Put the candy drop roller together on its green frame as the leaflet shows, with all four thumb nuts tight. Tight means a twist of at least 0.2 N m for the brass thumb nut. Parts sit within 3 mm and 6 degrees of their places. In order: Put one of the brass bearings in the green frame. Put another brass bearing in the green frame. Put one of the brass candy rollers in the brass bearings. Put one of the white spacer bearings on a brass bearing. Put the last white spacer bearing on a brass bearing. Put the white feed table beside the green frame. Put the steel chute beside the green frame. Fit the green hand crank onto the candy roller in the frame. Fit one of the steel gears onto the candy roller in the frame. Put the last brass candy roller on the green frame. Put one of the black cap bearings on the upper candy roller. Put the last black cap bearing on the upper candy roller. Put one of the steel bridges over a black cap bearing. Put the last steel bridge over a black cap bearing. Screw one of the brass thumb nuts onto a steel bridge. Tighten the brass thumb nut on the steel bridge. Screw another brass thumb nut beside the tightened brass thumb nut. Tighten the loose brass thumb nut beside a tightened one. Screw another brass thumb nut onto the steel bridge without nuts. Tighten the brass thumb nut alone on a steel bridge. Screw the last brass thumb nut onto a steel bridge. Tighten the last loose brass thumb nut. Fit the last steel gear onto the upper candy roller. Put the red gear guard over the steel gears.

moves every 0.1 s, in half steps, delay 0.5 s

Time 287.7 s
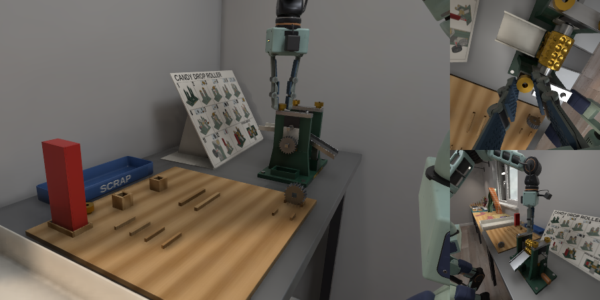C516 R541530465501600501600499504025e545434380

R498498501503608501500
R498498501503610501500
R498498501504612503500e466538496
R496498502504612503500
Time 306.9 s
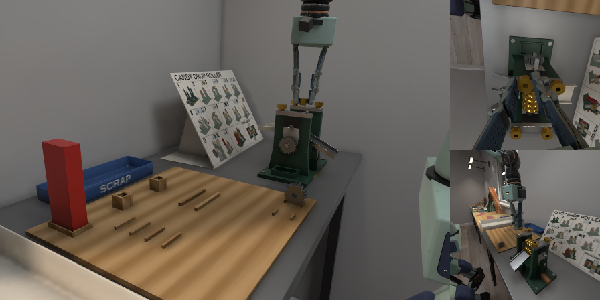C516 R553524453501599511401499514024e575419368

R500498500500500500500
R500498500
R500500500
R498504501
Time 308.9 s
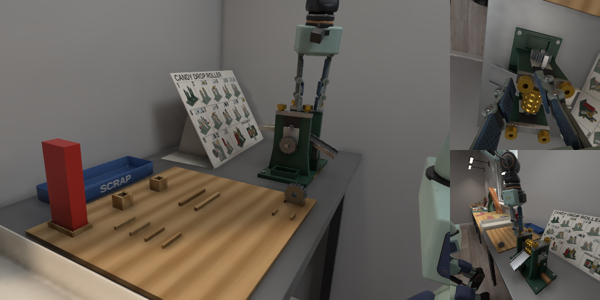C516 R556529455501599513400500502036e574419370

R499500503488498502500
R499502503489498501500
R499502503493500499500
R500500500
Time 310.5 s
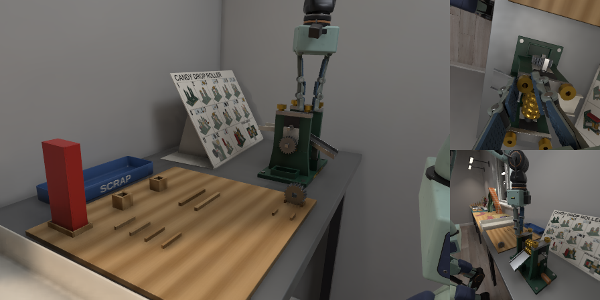C516 R556529456500600500400500502023e568422377

R498502501498588501500
R498502501498608501500
R498502501500612500500e471508493
R500502500500610500500
R500502500500610500500
R500502500500610500500e459516493
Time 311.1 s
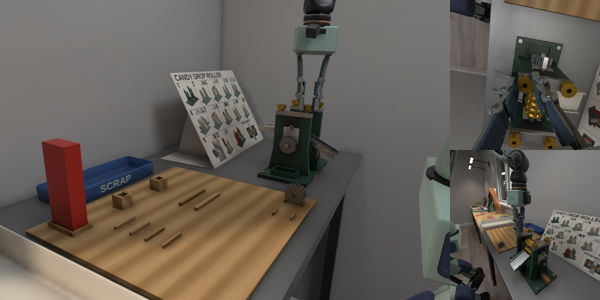C516 R556529456500600500401500516023e567423377

R500502500498612501500
R500500500497612499500
R500500500497610499500e450524496
R500500500500610500500
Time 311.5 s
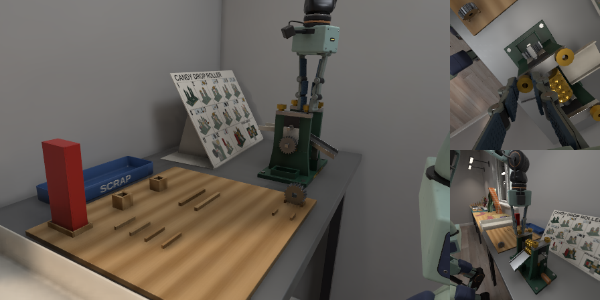C516 R556529456500600500445500584023e562424376

R500500500500612500500e444532494
R500500500498610501500
R498500501498610501500e444540499
R497500499498610501500
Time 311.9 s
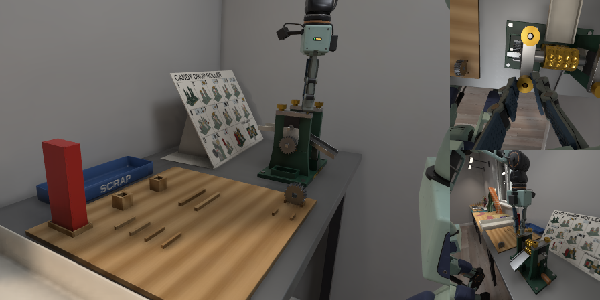C516 R556529456500600500526500597023e554427374

R497500499498610501500e449544503
R497500499498610501500
R497500499500610500500e455548504
R497500499500610500500
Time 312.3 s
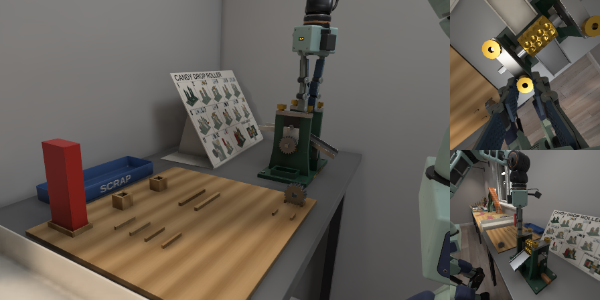C516 R556530456500600500589500545023e542434373

R496500500498610501500e459552509
R496498500498610501500
R496498500500610500500e467550511
R496498500501610502500
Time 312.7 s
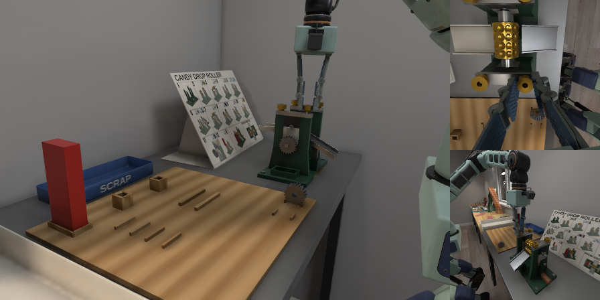C516 R556530456500600500593500464023e531443373

R496498500501612502500e473550513
R495498503501610502500
R495498503501602502500e483542514
R495498503501564502500
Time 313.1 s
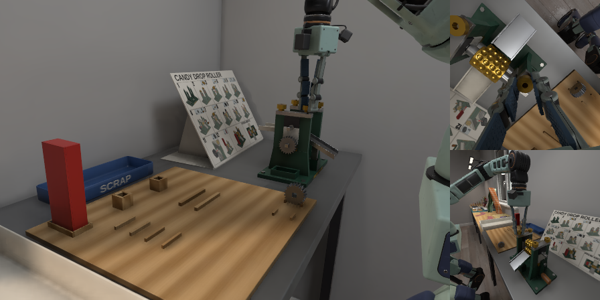C516 R556530456500600500536499407023e522454375

R495498503501522502500
hold
hold
R495498503501498502514
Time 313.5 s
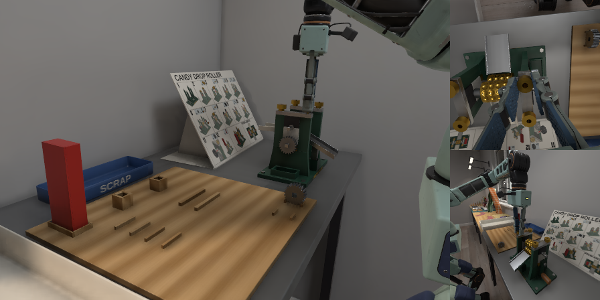C516 R556530456501600500455500411023e516465377

R495498503501498502513
hold
R502500499
R502502499500492500500
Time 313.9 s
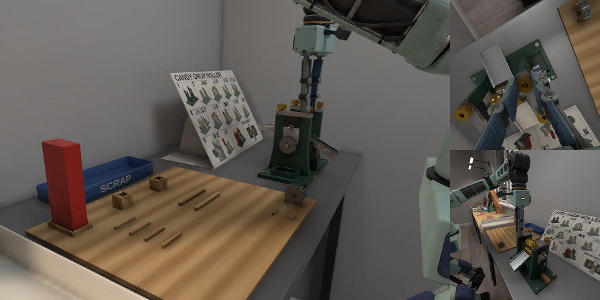C516 R556530456501600500431500428023e515469378

R502502499500454500500
R502500499500412500500e516464491
R502498499500392500500
R500500500502390499500e524454489
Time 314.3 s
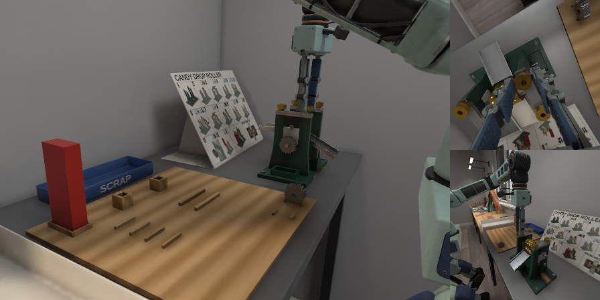C516 R555529456500600500431500427036e515468378

R501500502502390499500
R500500500502388499500
R500498500500388500500e534454491
R500498500499390498500
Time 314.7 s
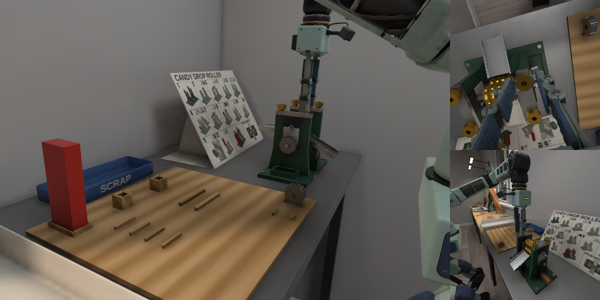C516 R556530456500600500460500408036e517464377

R500500500502390499500
R500500500502390499500e542452493
R500500500500390500500
R500500500500390500500e546458500
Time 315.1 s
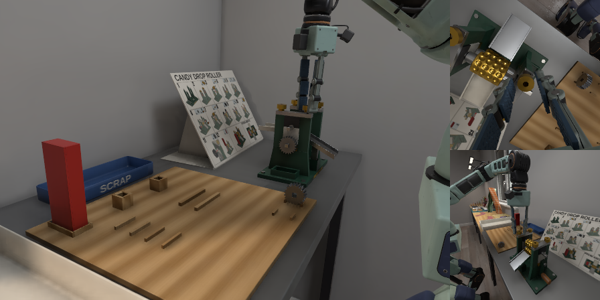C516 R556530456500600500542500409036e523453374

R502498499502390499500
R501500497502390499500
R500500500500390500500e550466504
R501500502500390500500
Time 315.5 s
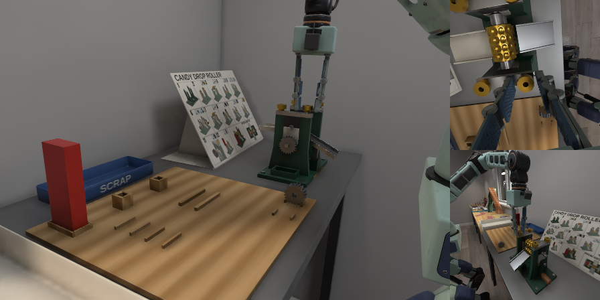C516 R556530456500600500595500470036e532443373

R498500501500390500500
R499500498500390500500e546476505
R502500499502390499500
R500500500502390499500e540482506
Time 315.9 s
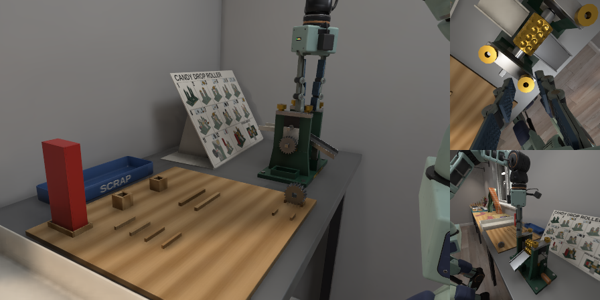C516 R556530456500600500586500551036e543433373

R500498500500390500500
R500500500500390500500
R502500499501390502500e531492506
R502500499501396502500
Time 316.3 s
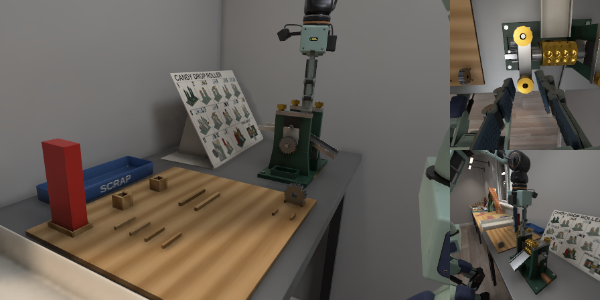C516 R556530456500600499520501598036e554427375

R500500500500434500500
hold
hold
R500500500500502500476
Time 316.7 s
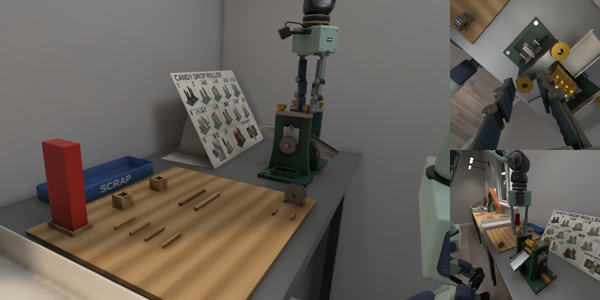C516 R556530456501600500441500581036e562424376

hold
R500500500500500500500
hold
hold
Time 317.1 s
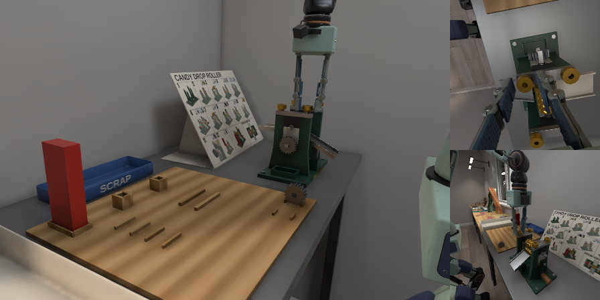C516 R556530456500600500409500542036e566423377

hold
R500500500500508500500
R500500500500546500500
R500500500500588500500e477506495
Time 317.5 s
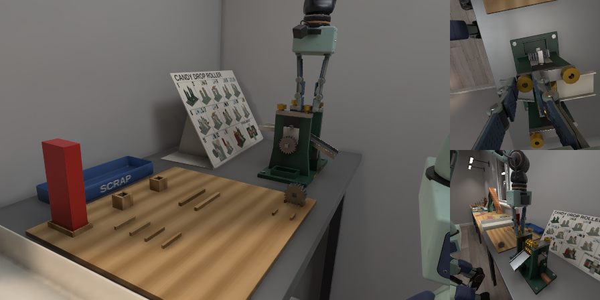C516 R556530456500600500410500543025e566423377

R498500501500608500500
R498500501500610500500
R500500500500610500500e461514492
R498500501500612500500
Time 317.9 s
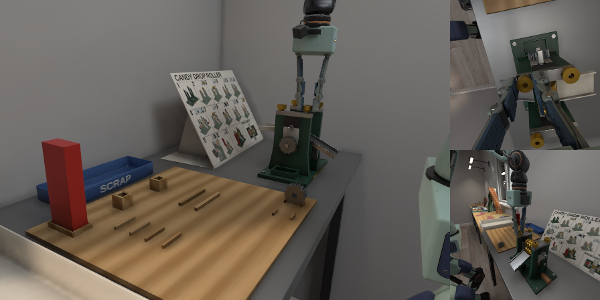C516 R556530456500600500411500545025e565423377

R498500501499610498500
R498500501498610501500e451524493
R498500501500610500500
R498498501500612500500e446532493
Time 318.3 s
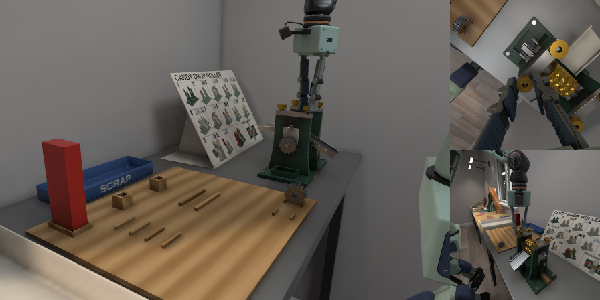C516 R556530456500600500463500593025e560425376

R498498501498610501500
R498498501498612501500e446540498
R498498501500610500500
R498498501500610500500e448544501
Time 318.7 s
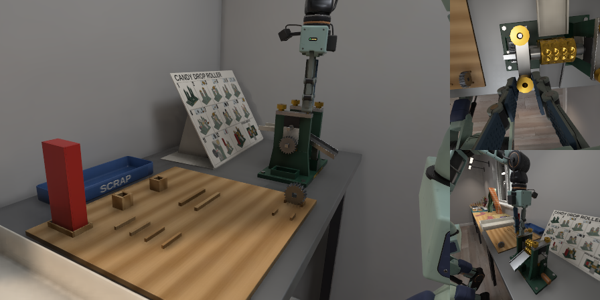C516 R556530456500600500545500589025e551429374

R498498501498610501500
R498498501500610500500e455548504
R496498502500610500500
R496498502500610500500e460550506
